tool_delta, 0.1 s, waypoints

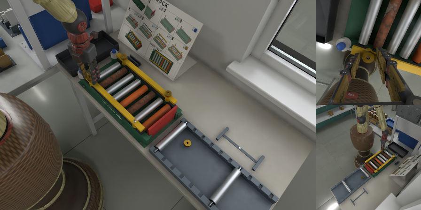R -248 781 648, 0 100 -1, 92 0 -40, 42. Camera 1694, 5 84 55, 100 -6 0

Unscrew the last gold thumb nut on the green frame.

R501500500500500500470
